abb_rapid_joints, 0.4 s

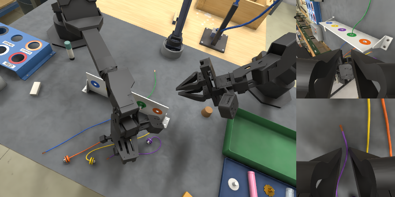R joints 43 53 47 -9 70 -76, 526 -82 14, 23 1 -97, -83 -52 -20, 12. L joints 45 9 106 59 33 1, 349 44 165, 12 -78 -61, 10 62 -78, 17. Camera 667 -38 565, -55 -1 -84, -23 96 14
T_ROB_R: MoveAbsJ [42.7,52.5,47.4,-9.3,70.2,-76.1], vmax, fine, tool0;
T_ROB_R: g_MoveTo 12.2;
T_ROB_L: MoveAbsJ [45.2,8.6,106.3,58.5,33.4,1.1], vmax, fine, tool0;
T_ROB_L: g_MoveTo 17.3;

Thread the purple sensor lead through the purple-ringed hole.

T_ROB_R: MoveAbsJ [42.7,52.8,47.1,-9.5,69.9,-75.9], vmax, fine, tool0;
T_ROB_R: g_MoveTo 0.0;
T_ROB_L: g_MoveTo 16.7;
